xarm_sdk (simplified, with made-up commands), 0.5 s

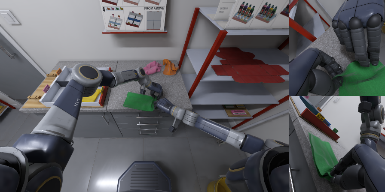R 483 -75 30, 43 37 -82, 48 68 56, 0, tips 12 38 125, 20 46 124, 6 48 124, -10 43 56, -22 41 51. L 567 -85 25, 0 -3 -100, 1 100 -3, 0, tips 17 -42 122, 23 -56 125, 6 -54 124, -10 -43 56, -22 -42 51. Base. Head 0 52. Camera 109 -1 635, 61 0 -79, 0 -100 0
right.set_servo_cartesian([483.3, -74.8, 30.1, 146.0, 6.9, 140.3])
right.set_gripper_position(0)
right.move_thumb(11.8, 37.6, 125.5)
right.move_index(19.7, 45.6, 123.9)
right.move_middle(5.7, 48.1, 123.8)
right.move_ring(-9.8, 42.7, 56.0)
right.move_little(-21.7, 41.5, 51.0)
left.set_servo_cartesian([566.9, -84.7, 24.8, -178.1, -0.1, 179.2])
left.set_gripper_position(0)
left.move_thumb(16.6, -42.5, 122.1)
left.move_index(23.4, -55.6, 124.8)
left.move_middle(5.8, -54.3, 123.7)
left.move_ring(-10.3, -43.1, 56.0)
left.move_little(-22.0, -41.6, 51.3)
base.move(0.0, 0.0, 0.0)
head.move(0.0, 52.0)

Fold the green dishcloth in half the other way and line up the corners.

right.set_servo_cartesian([505.6, -98.6, 33.4, 156.5, 15.7, 149.6])
right.move_thumb(17.9, 67.7, 113.5)
right.move_index(19.9, 35.7, 119.4)
right.move_middle(4.7, 38.1, 118.8)
right.move_ring(-9.9, 43.0, 55.9)
right.move_little(-21.2, 41.1, 51.3)
left.set_servo_cartesian([592.2, -105.6, 25.9, -176.8, -0.2, 187.3])
left.move_thumb(17.5, -59.3, 115.4)
left.move_index(21.3, -45.9, 121.6)
left.move_middle(5.9, -46.1, 119.7)
left.move_ring(-10.4, -43.2, 56.1)
left.move_little(-21.2, -41.4, 51.6)
base.move(-0.2, 0.0, 0.0)
